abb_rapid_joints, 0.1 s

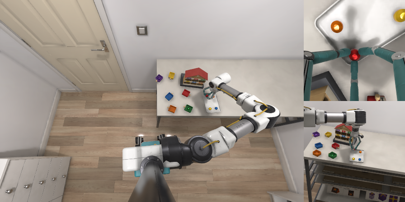R joints 87 76 -118 95 86 -59 -93, 464 -558 38, 0 0 -100, -41 91 0, 18, tips 0 -15 199, 14 8 199, -14 8 199. Torso joints 501. Base. Camera 31 -18 1150, 36 -3 -93, -9 -100 -1
MoveAbsJ [87.1,75.6,-118.5,95.2,85.5,-58.9,-92.8], vmax, fine, tool0;
g_MoveTo 18.2;
Set_thumb [0.0,-14.9,198.9];
Set_index [13.7,7.7,199.4];
Set_middle [-13.7,7.9,198.9];
Set_torso [501.0];
Set_base [0.0,0.0,0.0];

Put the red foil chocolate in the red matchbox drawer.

MoveAbsJ [90.7,75.1,-116.0,102.4,84.0,-65.4,-85.3], vmax, fine, tool0;
g_MoveTo 3.3;
Set_thumb [0.0,-8.4,197.2];
Set_index [4.9,2.6,196.3];
Set_middle [-5.9,3.5,196.0];
Set_base [0.1,-0.2,0.0];
